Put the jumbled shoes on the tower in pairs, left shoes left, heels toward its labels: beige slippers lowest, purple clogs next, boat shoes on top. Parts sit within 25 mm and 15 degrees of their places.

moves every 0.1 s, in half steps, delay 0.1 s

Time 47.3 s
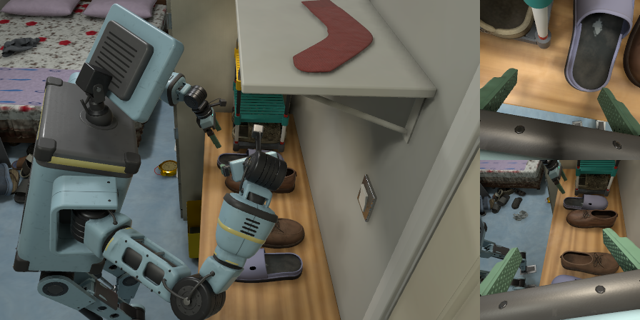C540 R511676461482558579595489530110e488701376 L490763597543590502503500400109e397708627

L495486443
L497492465500500502500
L498496484
hold
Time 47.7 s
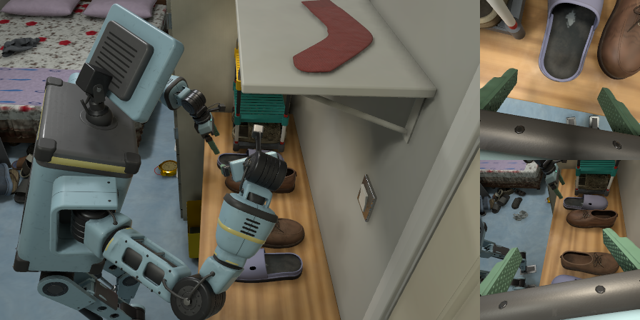C540 R511676461482558579595489530110e488701376 L490761586541591502504500400109e401709626

hold
L500500500
L502502500
L510510500501500496500
L522524501500500490500
L538542502499502480500
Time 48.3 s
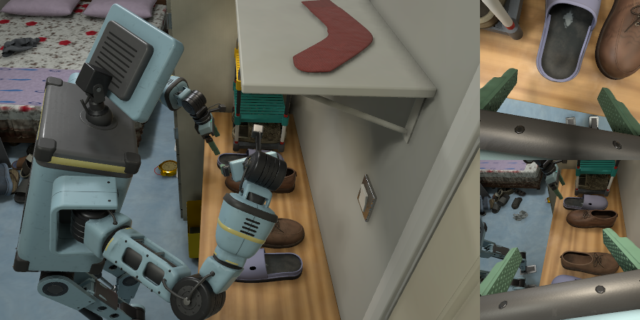C540 R511676461482558579595489530110e488701376 L491762585543590502504500400109e402711626

L552556504500502474500
L556562502500500474500
L554560502500500476500
L548556503501500480500
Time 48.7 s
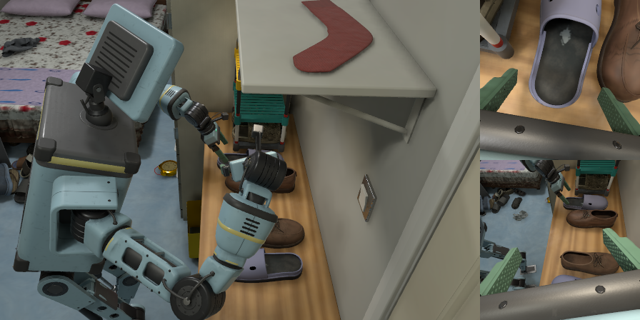C540 R511676461482558579595489529110e488701376 L502774586558582502503500400109e403719623

L540550502500500484500
L528538500500500488500
L516524500501500492500
L508510499501500496500
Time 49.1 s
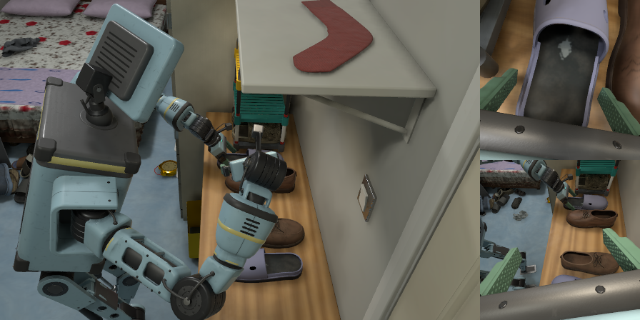C540 R511676461482558579595489529110e488700376 L509784586566575502503500400109e406725620

hold
hold
L500500502500500500460
L500500502500500500460
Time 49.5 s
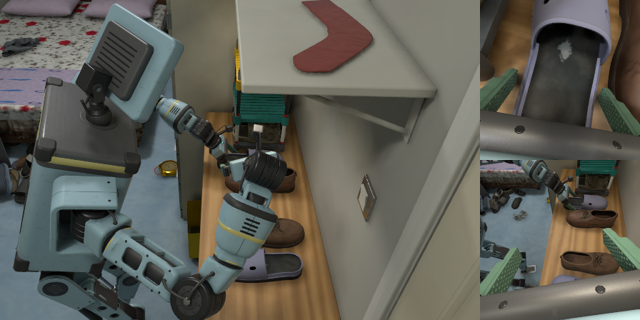C540 R511676461482558579595489529110e488701376 L510785586567574502503500400108e406725620

L500500500500500500460
L500502500500500500490
L502502500500500500490
L500500500500500500490
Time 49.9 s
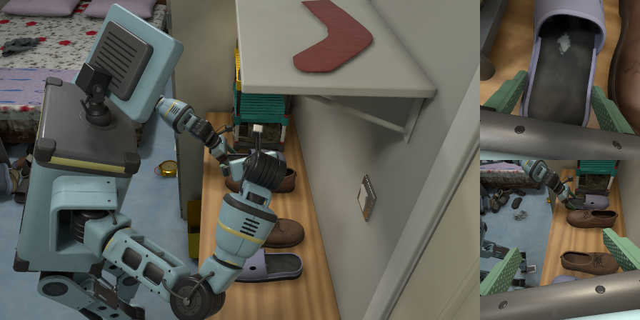C540 R511676461482558579595489530110e488701376 L509785586567574502503500400084e406725620

L500500500500500500490
L500500500500500500490
L500500500500500500490
L502500500500500500490
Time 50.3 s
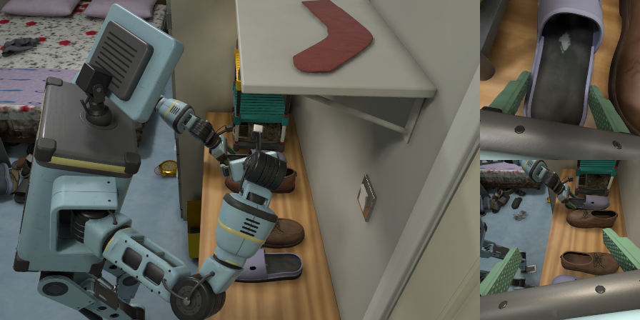C540 R511676461482558579595489530110e488701376 L509785586567574502503500400075e406725620

L502500500500500500490
L500500500500500500490
L500500500500500500490
L500500500500500500490
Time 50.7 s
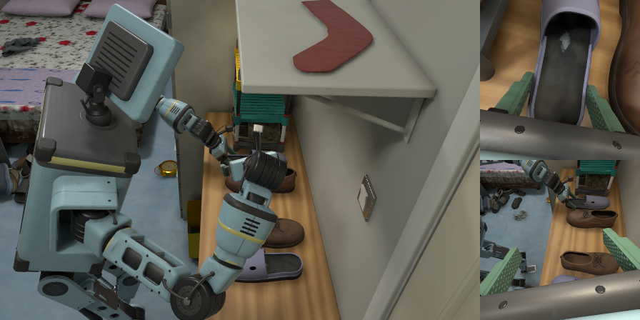C540 R511676461482558579595489530110e488701376 L509785586567574502503500400068e406725620

L500500500500500500490
L500500500500500500490
L500500500500500500490
L500496500500500500490
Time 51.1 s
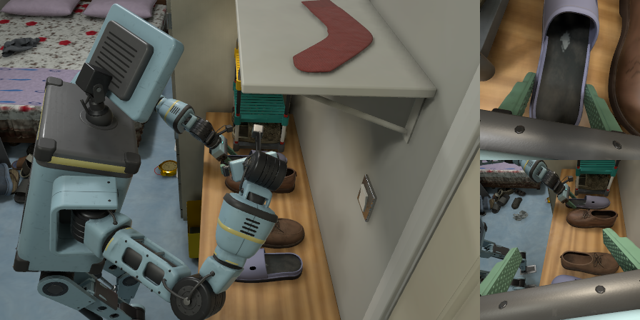C540 R511676461482558579595489530110e488701376 L509785586567574502503500400064e406725620

L498484500
L498464500500500498500e497480508
L496434499e494468513
L492410499501500496500e487460516
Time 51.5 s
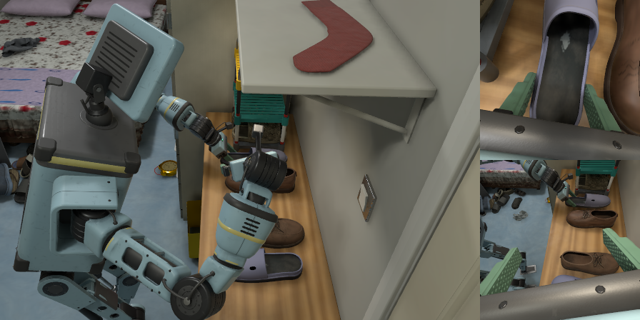C540 R511676461482558579595488530110e488700376 L509777586567574502503500400063e405721622

L479400503501502496500e475454520
L468402509501506496500
L447414518501512496500
L425424525501516496500
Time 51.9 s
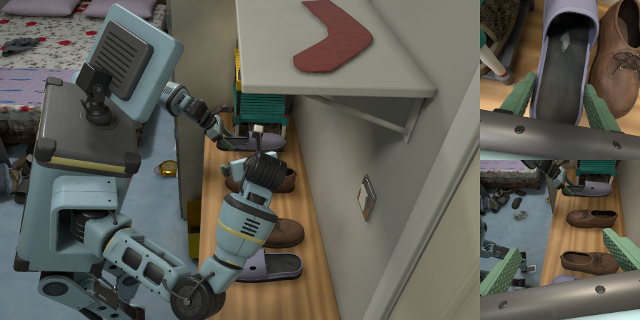C540 R511676461482558579595489530110e488700376 L502757588569573499498500400063e396711626

L408436533500520498500
L397446539500522498500
L392454542498522498500
L390464542498520498500
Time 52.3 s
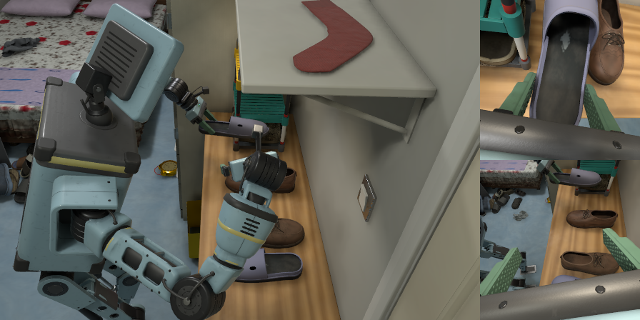C540 R511676461482558579595489530110e488700376 L481744596568572488483500401063e370694627

L394472543500518498500e376428461
L396478543500518498500e390440451
L398484543498518498500e399456446
L398490545498516498500e407476444
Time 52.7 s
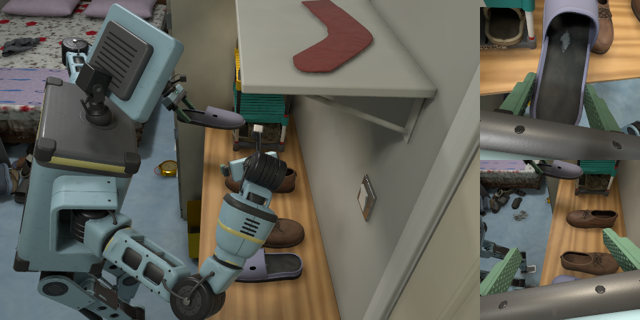C540 R511676461482558579595489530110e488701376 L458739605567571478469500405063e346681617

L420492536500512498500
L446498524500506498500
L474500512
L491500507
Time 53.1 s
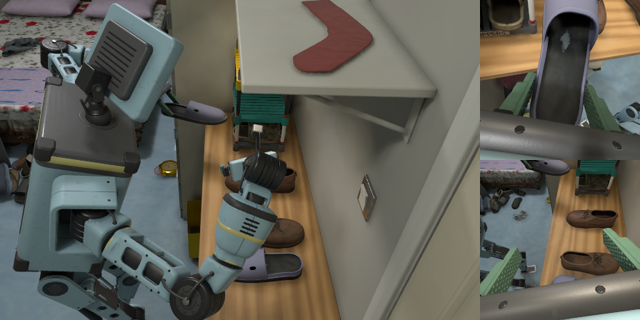C540 R511676461482558579595489530110e488700376 L445738611566571475464501407063e335681610

hold
hold
L506500513498496498500
L514500526498490498500
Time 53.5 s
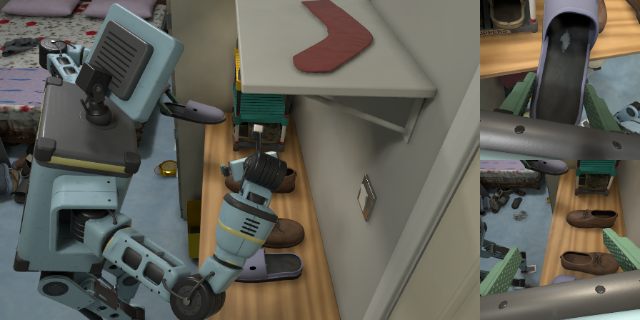C540 R511676461482558579595489529110e488700376 L445738612566571475465500406063e335681610

L525498548500480500500
L535498566500474500500
L546498568500472500500
L558498559500474500500
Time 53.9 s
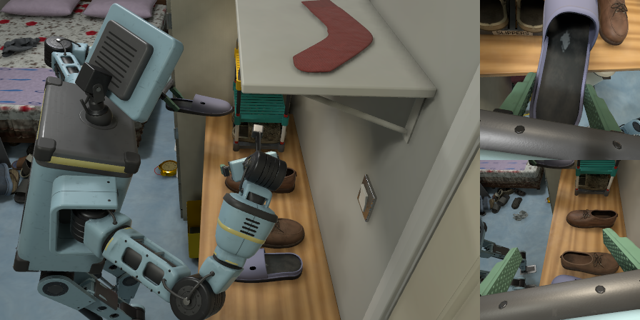C540 R511676461482558579595489529110e488700376 L452738624569571487482500402063e341680614

L568500545500480500500
L576500530500486498500
L585500513500492498500
L591500502500496500500
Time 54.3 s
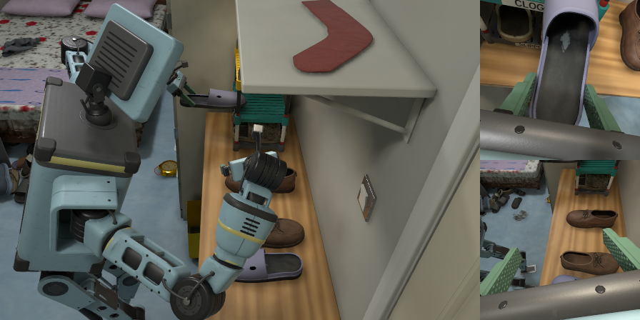C540 R511676461482558579595489529110e488700376 L468739632570571495493499400063e354684622

L595500498500496500500
L595502498
L595502498502498500500
L595500498502498500500
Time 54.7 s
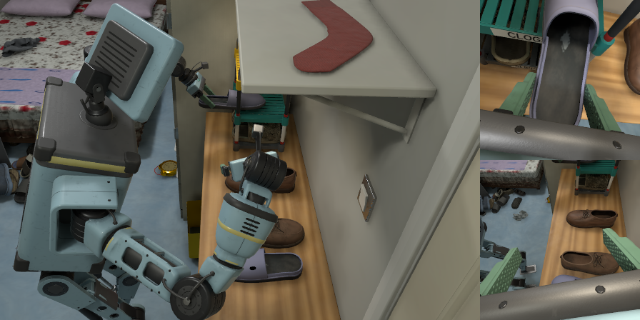C540 R511676461482558579595489529110e488700376 L489740631569572496495499400063e373696628

L595500498500498500500
L591502498500498500500e593536498
L579502500e582524494
L561502499502498498500e562516493
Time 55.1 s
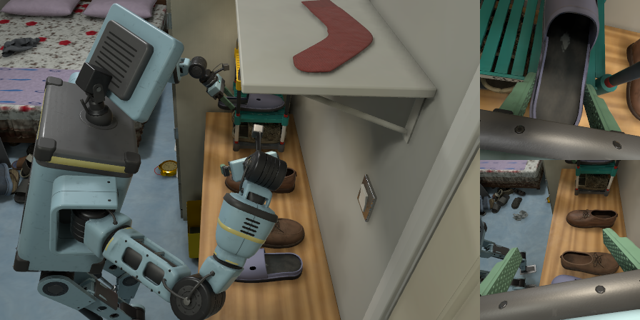C540 R511676461482558579595489529110e488700376 L509741631568573497497499400063e393705628

L536506499500498500500e539510494
L516508500
L506506501500500500500
L502506500502500502536
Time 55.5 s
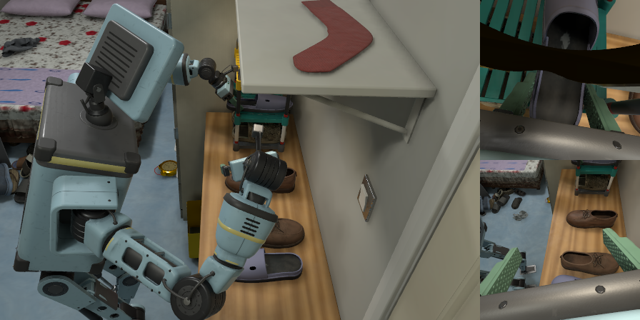C540 R511676461482558579595489530110e488700376 L514742631567574498498499400063e399706627

hold
hold
hold
L500502500
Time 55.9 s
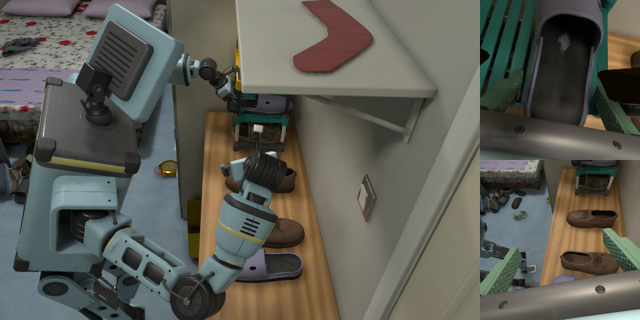C540 R511676461482558579595489530110e488700376 L514742631567574498498500400099e400706627

hold
hold
hold
L488494498500500502500
L474484498499500504500
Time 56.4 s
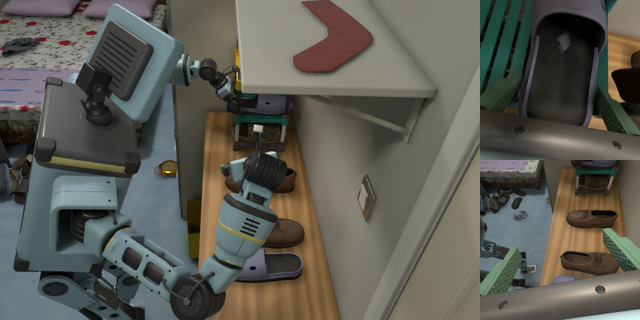C540 R511676461482558579595489529110e488700376 L513742631566575498498500400099e399706627

L454470495501502508500
L437464488500506512500
L432466468502518514500
L436476442502534516505
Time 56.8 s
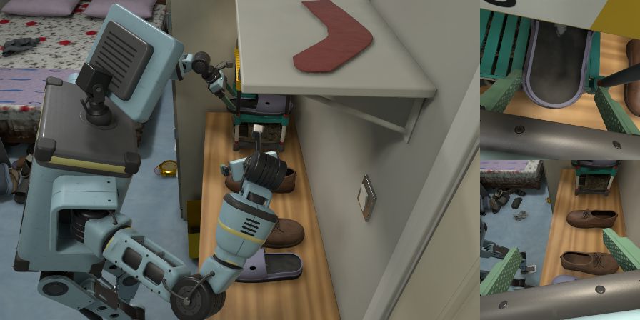C540 R511676461482558579595489530110e488700376 L501735627560580495492500400099e391702628

L442488412504552515500
L448498391506566515504
L455506382506574513500
L463510383506578513500
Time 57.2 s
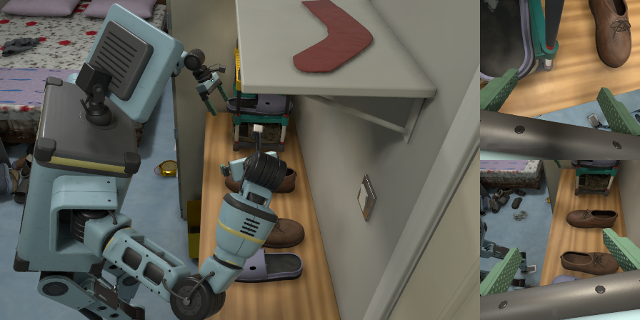C540 R511676461482558579595489530110e488700376 L490734606545586474449500414108e390701628

L473518395508578511500e554510494
L486522407511578510500e566512490
L500528421513578508500e579518484
L512534435513578506500e588522477
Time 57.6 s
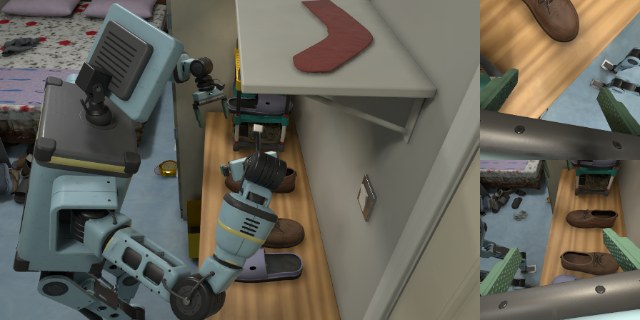C540 R511676461482558579595488530110e488700376 L487738585519591463410500456108e403704626

L524540445514578504500e594522470
L531540452512576502500
L533540454512576498500
L533542456515576496500
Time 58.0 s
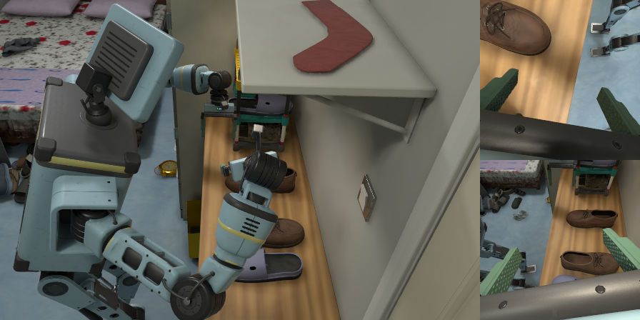C540 R511676461482558579595489529110e488700376 L493747574496594467401500512108e423708619

L535542457515576494500
L537540457513576494500
L537540459511572492500e562504453
L534536461509568491500e551500457
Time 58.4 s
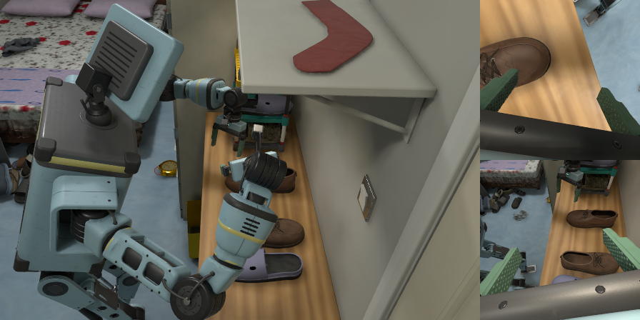C540 R511676461482558579595489529110e488700376 L500756565486597482423500564108e439711608

L527526472507552491500
L517518482503532494500
L507508493501514496500
hold
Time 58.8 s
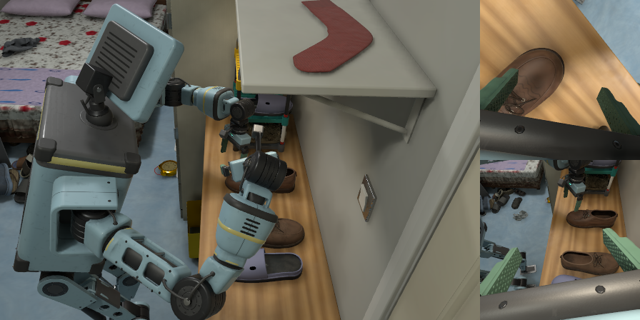C540 R511676461482558579595489530110e488701376 L504760560486598490443500582108e444711603

L500500500
hold
B500500499
B502497493
B505493481
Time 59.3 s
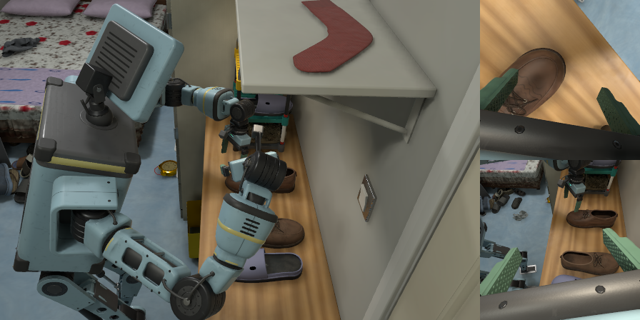C540 R511676460483558579595488529110e487701375 L505760560486599490444501583108e445711602

B509487467
B513482454
B516478443
B517476434
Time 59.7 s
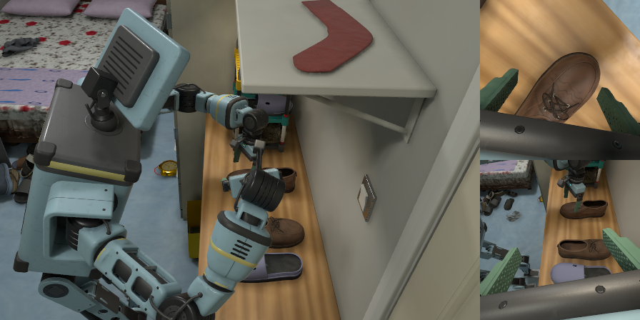C540 R514676439493558581598489516110e480701358 L521760538485598491455501589108e467711589

B518473429
B519472426
B519472426
B518473428
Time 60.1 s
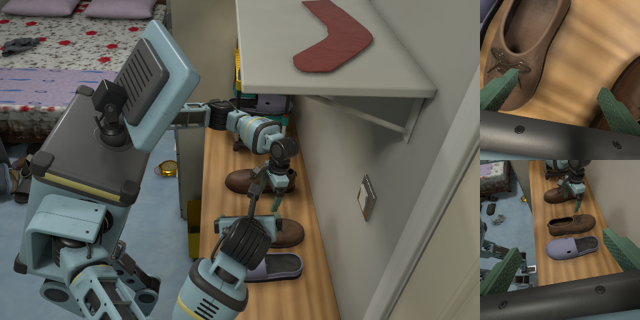C540 R512676403511558580599488494110e461701332 L541760498483598495476501597108e499711560

B517475435
B515478442
B512482453
B509487465
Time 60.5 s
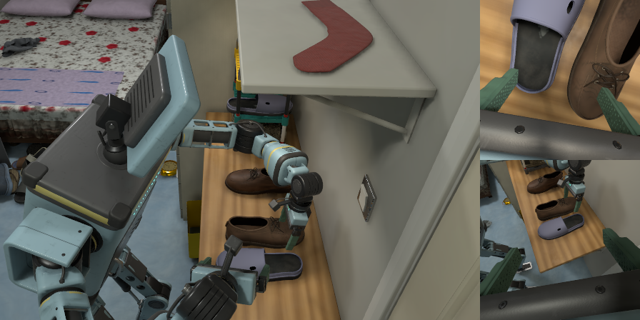C540 R505676374525558577597489477110e442701314 L551760463483598498493500600108e520711531

L500500502500500500500 B506492479
B503497491
hold
hold
